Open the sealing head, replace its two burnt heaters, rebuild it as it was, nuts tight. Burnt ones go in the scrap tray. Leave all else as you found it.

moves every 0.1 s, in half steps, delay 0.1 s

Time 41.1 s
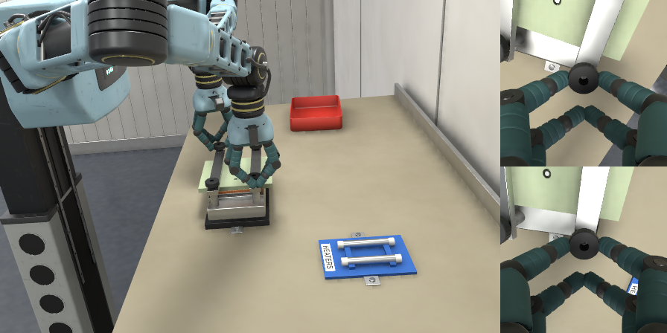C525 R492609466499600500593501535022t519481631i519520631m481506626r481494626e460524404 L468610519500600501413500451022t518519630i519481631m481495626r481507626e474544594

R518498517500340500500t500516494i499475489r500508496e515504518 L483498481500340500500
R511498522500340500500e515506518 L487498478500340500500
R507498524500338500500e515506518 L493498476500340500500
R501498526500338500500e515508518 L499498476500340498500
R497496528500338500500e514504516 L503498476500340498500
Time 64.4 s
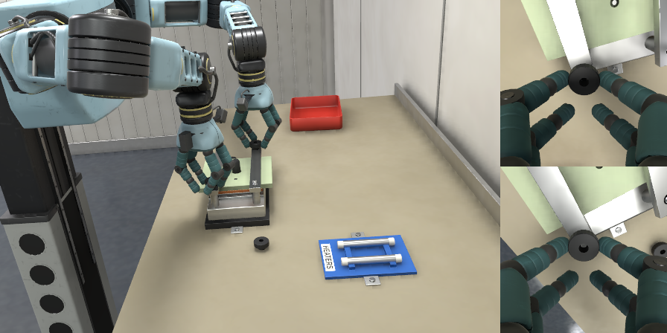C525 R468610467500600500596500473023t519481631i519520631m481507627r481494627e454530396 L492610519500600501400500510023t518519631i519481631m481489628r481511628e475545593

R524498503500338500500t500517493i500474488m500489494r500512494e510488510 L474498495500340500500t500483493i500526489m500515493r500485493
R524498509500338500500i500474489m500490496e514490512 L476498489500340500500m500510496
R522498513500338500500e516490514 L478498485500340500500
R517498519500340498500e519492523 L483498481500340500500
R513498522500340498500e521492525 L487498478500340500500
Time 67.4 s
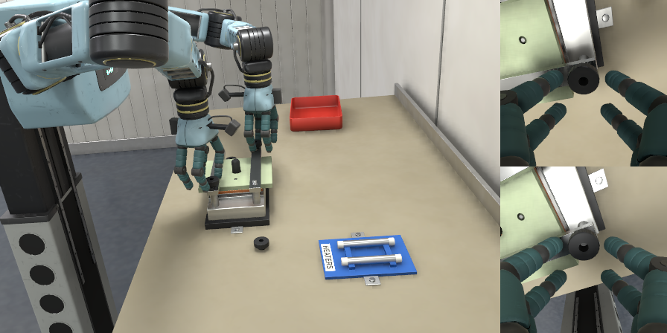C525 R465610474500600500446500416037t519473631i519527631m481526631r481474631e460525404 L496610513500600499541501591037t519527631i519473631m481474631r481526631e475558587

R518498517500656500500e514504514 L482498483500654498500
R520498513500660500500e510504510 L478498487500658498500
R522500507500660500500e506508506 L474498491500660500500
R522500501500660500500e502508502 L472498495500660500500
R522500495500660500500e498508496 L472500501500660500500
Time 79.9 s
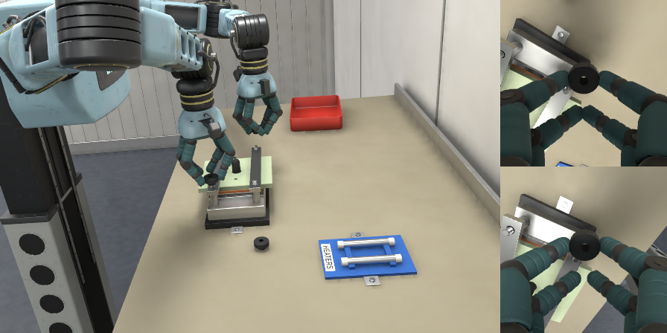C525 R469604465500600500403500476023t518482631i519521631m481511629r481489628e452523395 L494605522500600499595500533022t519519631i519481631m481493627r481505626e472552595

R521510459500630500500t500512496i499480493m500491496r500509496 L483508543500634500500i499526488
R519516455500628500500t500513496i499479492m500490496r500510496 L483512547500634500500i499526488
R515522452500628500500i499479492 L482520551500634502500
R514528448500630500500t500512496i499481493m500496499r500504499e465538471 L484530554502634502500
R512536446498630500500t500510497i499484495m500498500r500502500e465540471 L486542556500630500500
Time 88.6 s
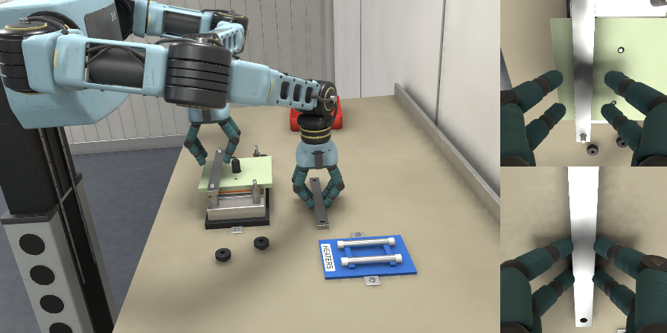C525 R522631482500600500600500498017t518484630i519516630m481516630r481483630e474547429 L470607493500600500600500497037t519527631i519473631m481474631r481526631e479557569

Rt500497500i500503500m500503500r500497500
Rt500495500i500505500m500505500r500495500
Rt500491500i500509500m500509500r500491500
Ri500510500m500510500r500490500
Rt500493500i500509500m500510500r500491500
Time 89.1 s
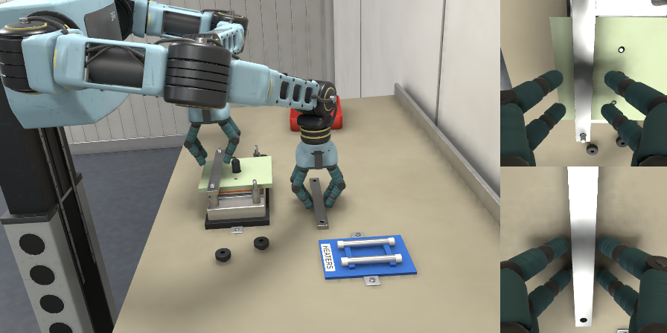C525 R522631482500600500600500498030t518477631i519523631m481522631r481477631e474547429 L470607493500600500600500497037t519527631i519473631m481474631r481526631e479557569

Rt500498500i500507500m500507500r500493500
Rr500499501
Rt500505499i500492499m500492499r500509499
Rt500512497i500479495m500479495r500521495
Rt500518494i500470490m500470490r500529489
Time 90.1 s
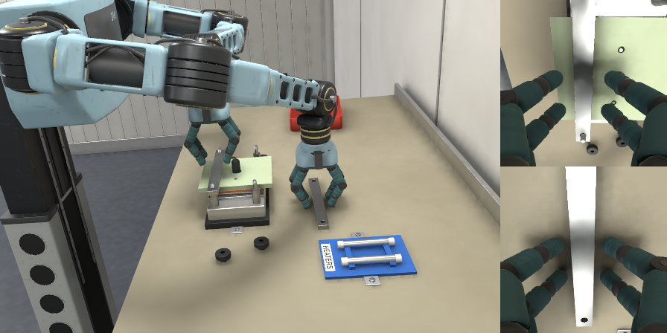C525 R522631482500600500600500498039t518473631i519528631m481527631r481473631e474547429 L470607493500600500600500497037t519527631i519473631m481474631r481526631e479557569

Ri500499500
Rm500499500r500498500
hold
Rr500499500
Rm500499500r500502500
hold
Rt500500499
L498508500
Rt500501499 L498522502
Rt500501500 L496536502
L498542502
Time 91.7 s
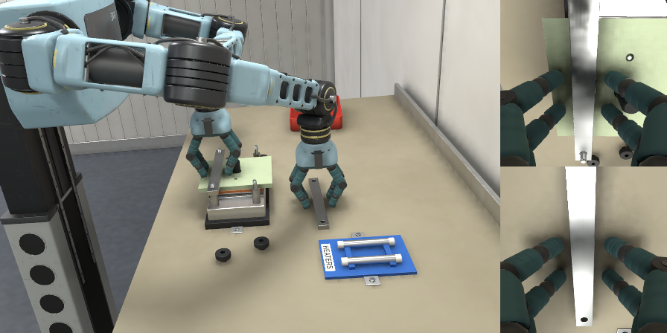C525 R522631482500600500600500498037t518474631i519527631m481527631r481474631e474547429 L470614493500600500600500497037t519527631i519473631m481474631r481526631e478560569

hold
Rm500501500 Lt500489500i500512500m500511500r500489500
Lt500494498i500511497m500510497r500490497
Rt500499500 Lt500489495i500518492m500518492r500482492
Ri500499500 Lt500484492i500526487m500526487r500475487
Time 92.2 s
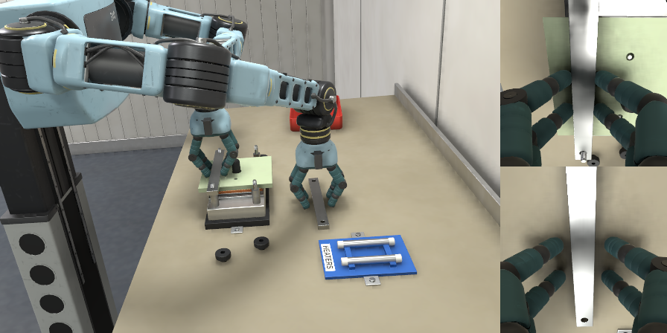C525 R522631482500600500600500498037t518474631i519527631m481526630r481473631e474547429 L470614493500600500600500497019t519517631i519482631m481483631r481517631e478560569

Li500524488m500524488r500476488
hold
Rm500500501 Lt500486494
Rt500500501
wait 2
L500498502
L500492502
L500478502
L498462500
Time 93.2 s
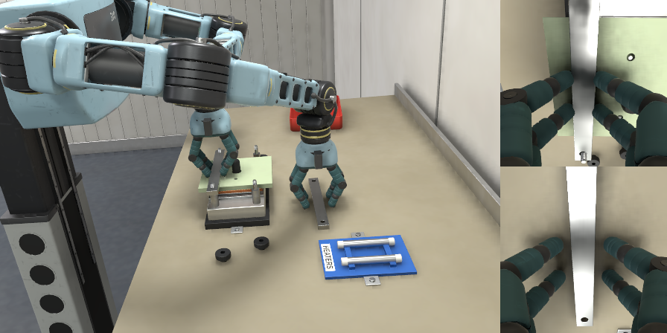C525 R522631482500600500600500498037t518474632i519526631m481527631r481473631e474547429 L470614493500600500600500497016t519516630i519484630m481484630r481516630e478560569

L500446502
R498498502t500500499 L504436508
R498486502 L525442533
R496466502m500500499 L548456559
R486438504e498462484 L569476584
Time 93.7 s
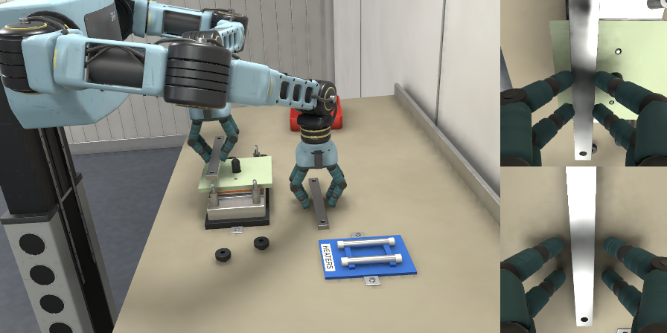C525 R522630482500600500600500498037t518474631i519526631m481527631r481473631e474546429 L472604496500600500600500497016t519516630i519484630m481484630r481516630e479555573

R472416505t500504500i500496500m500495500r500504500 L583488601
R450404508 L589498609
R428404512 L591502611
R408412513t500502499i500495499m500496499r500504499 L591508609
R394424515t500508498i500487496m500488496r500513497e481456459 L589516609
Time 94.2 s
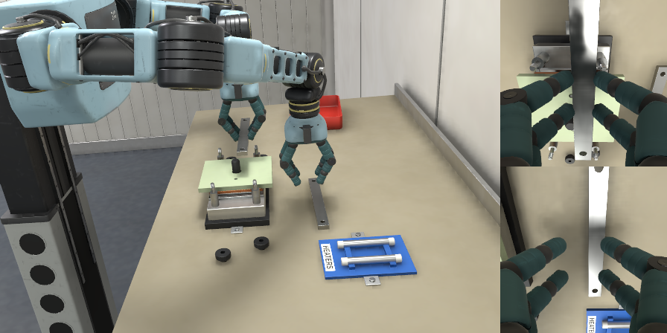C525 R514614483501600500600499498029t518477631i519523631m481522631r481477631e472536421 L489602516499600499600501497016t519516630i519484630m481484630r481516630e474552592

R381440516t500503499i500495498m500494498r500505499e481460463 L587532605
R375454518t500508498i500487496m500486496r500513496e485464476 L583548601
R375472518t500496502i500507502m500507502r500494502 L573568588
R381486516 L562584574
R404502513m500510503 L540592551
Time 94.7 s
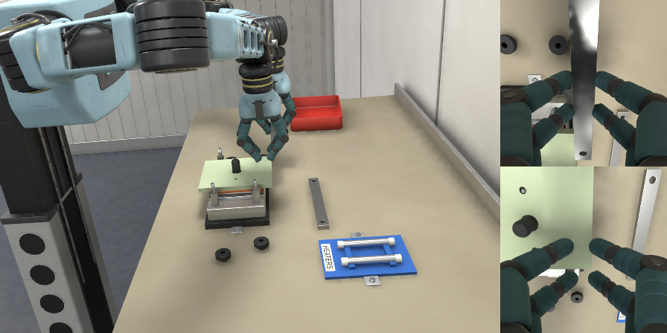C525 R491604487501600500600499498016t518482630i519514629m481514629r481485629e469529415 L506611535499600499600501497016t519516630i519484630m481484630r481516630e468554602

R428510508 L523590531
R456512505i500502501 L510580512
L502566502
L498548498
L496530498
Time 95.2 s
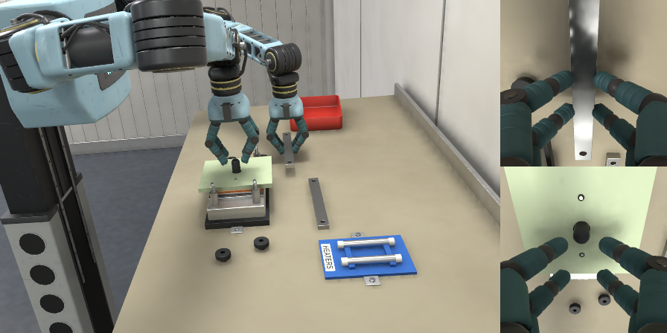C525 R480605488500600500600500498028t518478631i519522631m481521631r481478631e469530415 L511628541499600500600501497016t519516630i519484630m481484630r481516630e466560602

L496516500
L496510500t500490496i500518492m500519491r500482492
Lt500496499i500506498m500507498r500494498
L498500498t500501500i500499500m500499500r500501500
Lt500503500i500496500m500497500r500503500
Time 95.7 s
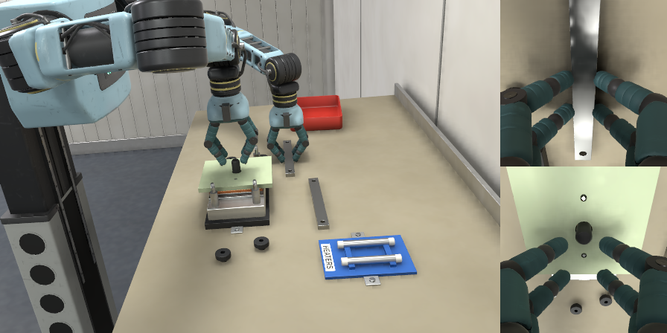C525 R480605488500600500600500498028t518478631i519522631m481521631r481478631e469530415 L511632541500600500600500497017t519517630i519484630m481484630r481517630e466560601

Lt500505500i500495500m500495500r500505500
Lt500508500i500491500m500491500r500508500
Li500490501m500490501r500510501
Lt500506501i500490501m500490501r500509501
Lm500492501r500508501
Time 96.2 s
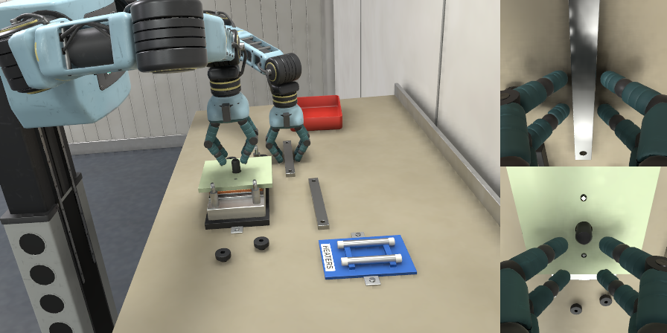C525 R480605488500600500600500498028t518478631i519522631m481521631r481478631e469530415 L511632541500600500600500497032t519524630i519476630m481476631r481524630e466560601

Lt500501500i500495500m500494500
hold
Lt500495499i500508498m500508498r500492498
Lt500488497i500520495m500521495r500481495
Lt500482494i500530490m500530490r500471490
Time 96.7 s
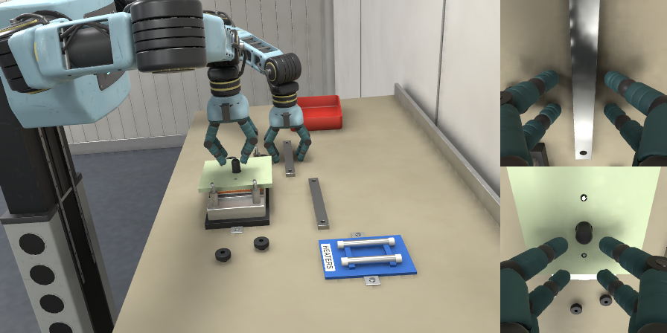C525 R480605488500600500600500498028t518478631i519522631m481521631r481478631e469530415 L511632541500600500600500497036t519525630i519473630m481472630r481527630e466561601

Lt500487496i500523492m500524492r500477492
R498506500 Lt500510503i500489503m500489503r500510503
R498522500 Lt500512504i500486504m500486504r500513504
R498536500 Lt500513504i500485504m500485504r500514504
R498542500 Lt500508502i500493502m500493502r500507502
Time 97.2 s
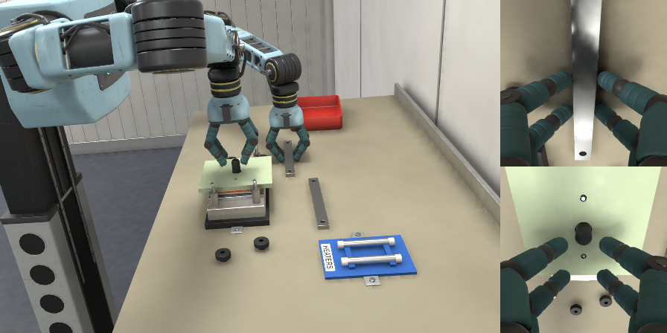C525 R480607488500600500600500498028t518478631i519522631m481521631r481478631e469531416 L511631541500600500600500497033t519524631i519476631m481476631r481524631e466560601

R500536500 Li500499500m500499500r500503500
Li500502499m500502499
Lt500502499r500500499
Lr500499499
Rt500506500i500495500m500495500r500505500 Lt500501500i500501500r500498500
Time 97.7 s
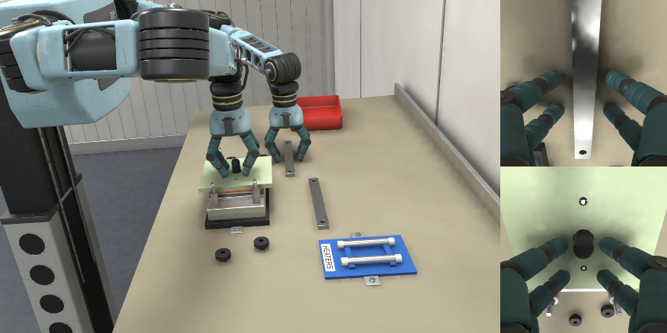C525 R480613488500600500600500498028t518478631i519522631m481521631r481478631e470534417 L511631541500600500600500497040t519529631i519473631m481473631r481529631e466560601

R498500500
Ri500495500m500495500 Lr500498500
Rt500506500i500495500m500495500r500505500 Lt500499500
Rt500506500i500495500m500495500r500505500
Rt500501500i500495500m500495500r500505500 Lt500498500
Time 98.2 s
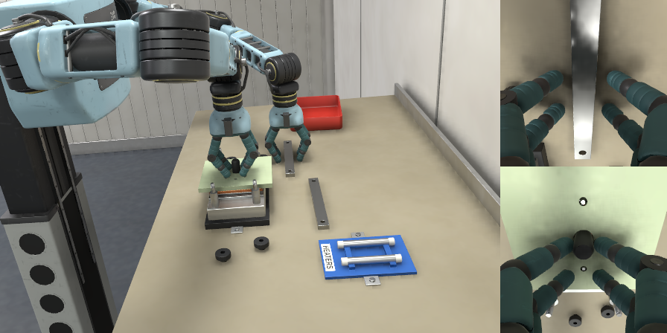C525 R480613488500600500600500498016t518485632i519517631m481516631r481484631e470534417 L511631541500600500600500497039t519529631i519473631m481473631r481527631e466560601

Ri500499500m500495500r500505500
Ri500500499m500495500r500505500 Lt500497500
Rm500495500r500505500
Rm500495500r500505500 Lt500497499
Rm500495500r500505500
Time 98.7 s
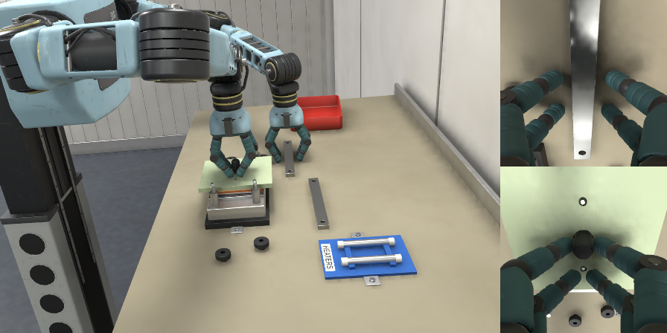C525 R480613488500600500600500498016t518484632i519516631m481509631r481491631e470534416 L511631541500600500600500497038t519527631i519473631m481473631r481526631e466560601

Rt500503499i500498499m500499499r500501499
Rt500513495i500483493m500485492r500515492
Rt500523489i500469483m500471480r500528481 Lt500501500
Rt500528484i500461474m500464471r500536472 Lt500501501
Rm500465472r500534473
R498496500r500534473 Li500499500
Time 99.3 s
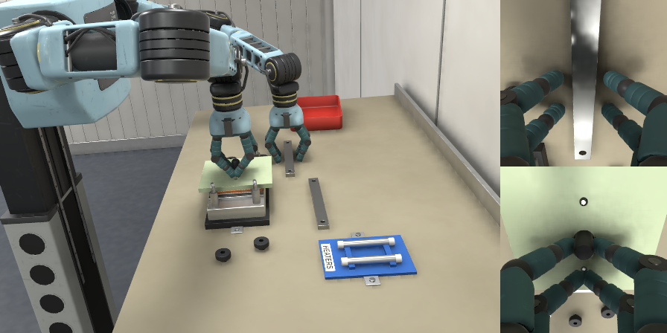C525 R480613488500600500600500498011t518487630i519514630m481504630r481495630e470534417 L511631541500600500600500497037t519526631i519473631m481473631r481526631e466560601

R498494500
R498492500
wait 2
Lt500501500
hold
R498492500
R498490500
R498486500
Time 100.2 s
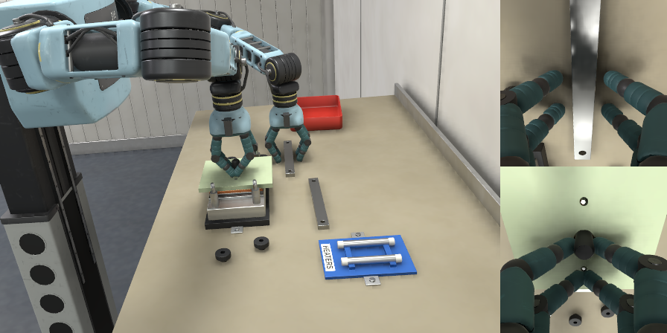C525 R480613488500600499600500498011t518487630i519514630m481504630r481495630e470534417 L511631541500600500600500497037t519526631i519473631m481473631r481526631e466560601

R498482500 Li500501500
R498472500 Lt500502500
R498460498e494476494
R498442498
R498422492
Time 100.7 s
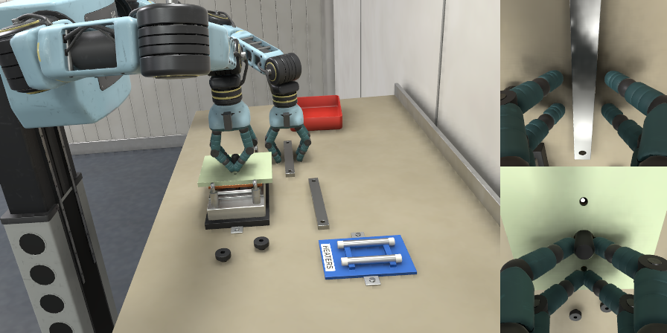C525 R480608488500600499600500498011t518487630i519514630m481504630r481495630e469531416 L511631541500600500600500497038t519527631i519473631m481473631r481526631e466560601

R497418472
R496422444 Lr500501500
R495444412
R493466388 Lt500500501
R494484376e411508399 Lt500499500
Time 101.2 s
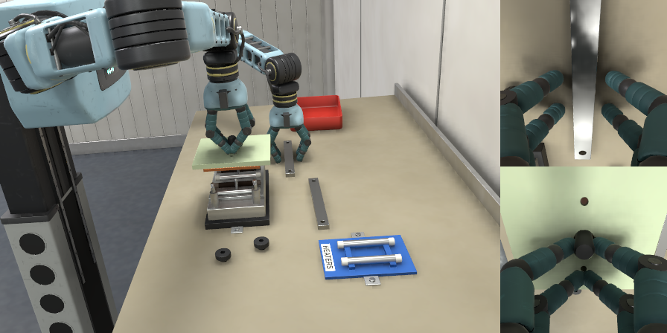C525 R480595476500600500600500498011t518487630i519514630m481504630r481495630e461526404 L511631541500600500600500497038t519528631i519474631m481473631r481527631e466560601

R492494370e399514401
R492498370e395520413 Lt500499500r500499500
R492502370e388524421
R492514372e388530433
R492526374e394536447
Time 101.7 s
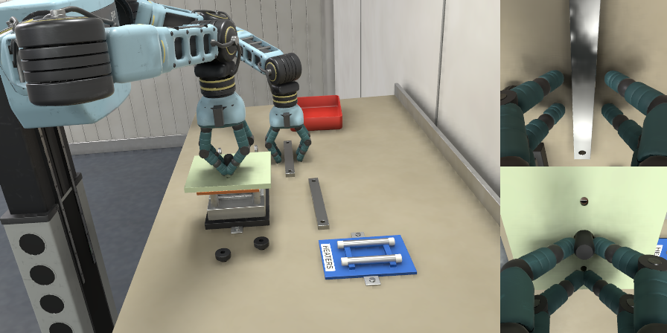C525 R479596450500600500600500498011t518487630i519514630m481504630r481495630e439531386 L511631541500600500600500497037t519527631i519474631m481473631r481526631e466560601

R492538376
R494546378
R492552380
R492554382
R492556384
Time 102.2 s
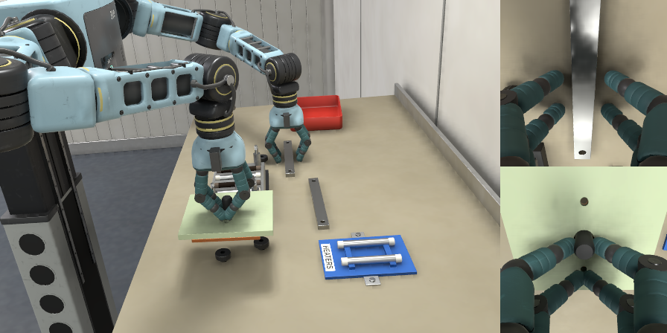C525 R479606426500600500600500498011t518487630i519514630m481504630r481495630e420538379 L511631541500600500600500497037t519527631i519474631m481473631r481526631e466560601

R493558386
R493564404
R494568426 Lt500499500
R495562454
R497552476
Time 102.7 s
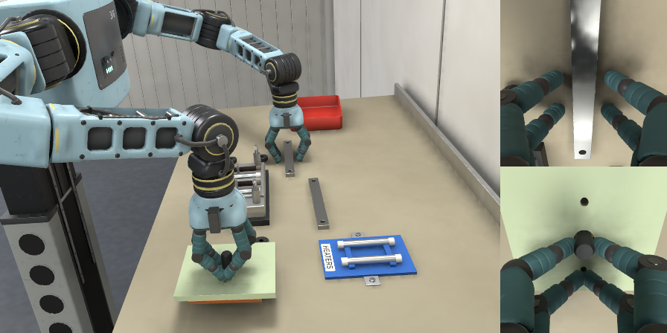C525 R478620408500600500600500498011t518487630i519514630m481504630r481495630e412540378 L511631540500600500600500497036t519527631i519474631m481473631r481526631e466560601

R496536492
R496522500 Lr500501500
R496510504
R496506504t500520490i500469482m500473481r500527481
R498502504t500507497i500489496m500490495r500510495 Lt499500500
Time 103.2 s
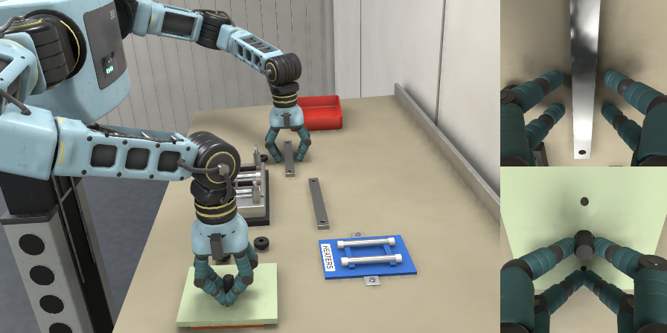C525 R478626407500600500600500498011t518487630i519514630m481504630r481495630e414541378 L511631540500600500600500497036t519526631i519474631m481473631r481527631e466560601

Rt500499500i500501500m500501500r500499500
R498500502t500497500i500503500m500503500r500497500 Li500499500
Rt500495500i500505500m500505500r500495500
Rt500491500i500510500m500514500r500487500
Rr500487501 Lt500499500
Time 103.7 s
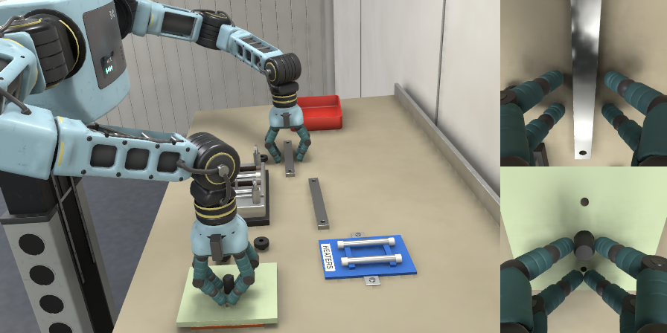C525 R478627407500600500600500498023t518481631i519520631m481510630r481489630e414541378 L511631541500600500600500497037t518527631i519473631m481473631r481527631e466560601

Rt500497500i500503500m500511501
Ri500499500 Lt501499500
Rr500497500 Lm500501500
Rm500502500
Rr500499500
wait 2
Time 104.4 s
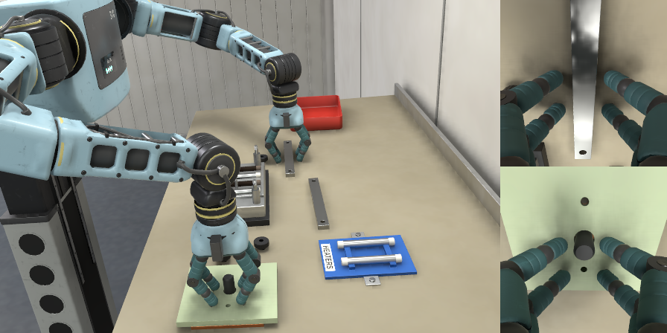C525 R478627407500600500600500498029t518478631i519522631m481522631r481478631e414541378 L511631540500600500600500497037t519526631i519473631m481474631r481527631e466560601

hold
Lt500500501
R498498504
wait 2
Lt500501500
R500498502
Lt500501499
hold
R498488502 L498492502
R498472502 L498474502m500499500
R510454506498500500500 L488452490496500500500
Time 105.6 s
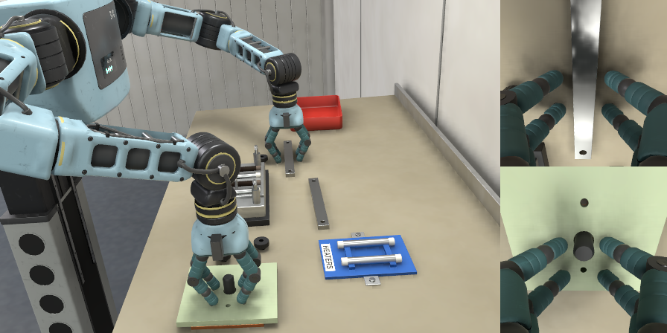C525 R478626407500600500600500498029t518478631i519522631m481522631r481478631e413541378 L511631541500600500600500497037t519527631i519473631m481474631r481527631e466560601

R532442517496500500500 L471434469488500500500
R561446530492500500500t500488500i500512500m500513500r500487500 L452424447482500501500
R591462545486500500500t500476500i500524500m500524500r500475500e615478521 L438422426476500501500e500490506
R610482555484500502500t500465500i500535500m500535500r500465500e645474538 L431424416472500503500t500512500i500487500m500487500r500512500e502490504
R622494558482500499500t500470500i500531500m500531500r500469500e654472555 L427424412470500503500t500524500i500475500m500476500r500524500
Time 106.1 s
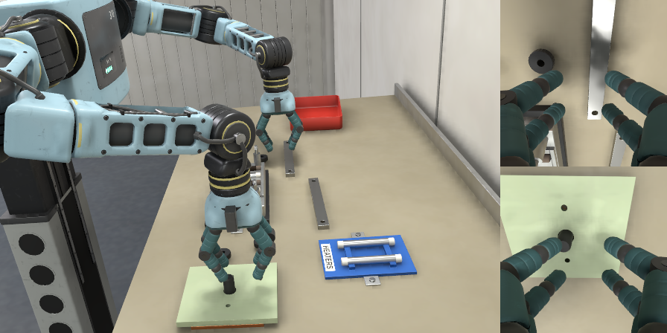C525 R488617412500600495600500498057t518463631i519536631m481536632r481464631e427538381 L503618531500600490600500497038t519527631i519473631m481473631r481527631e466557603

R624498560480500499500 L423428410468500503500t500528500i500472500m500472500r500528500
R624500560480500497500 L419432406468500501500
R624502562480500497500 L417452405466500501500
R624504562482500497500 L419480406466500501500
R624506562482498499500 L430508420472500503500
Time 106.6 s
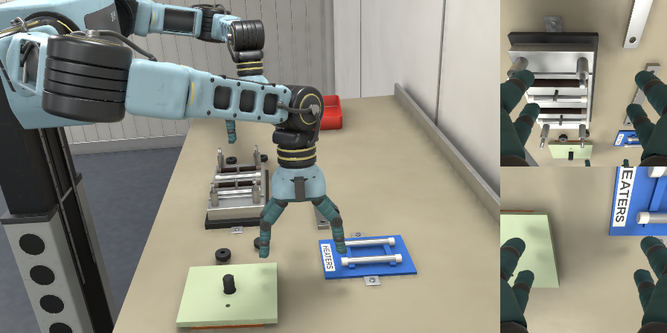C525 R513617422498598482600501497107t518438631i519561631m481561631r481439631e456536397 L489605512500595470600499497095t519556631i519445631m481445631r481555631e467558602

R620506562484498500500 L450530444480500503500
R604506555486498498500 L469534467
R583504545488500498500
R553502530e536516575 L492512496496500500500
R528502515e521510547 L496502498
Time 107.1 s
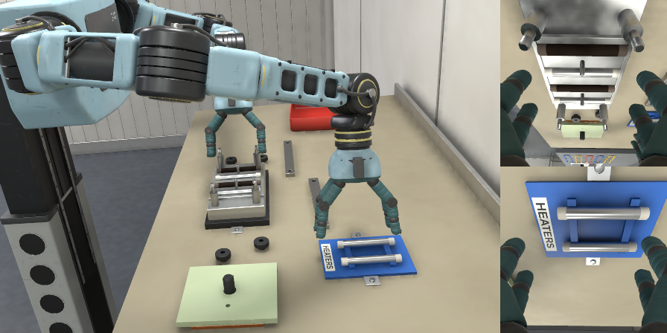C525 R535618433498596472600502497107t518438631i519561631m481562631r481439631e471540419 L481610503498591460600501497096t519557631i519444631m481444631r481556631e466563600

Re509502522
R502502500498498498500
R498500500 L498500500
hold
hold
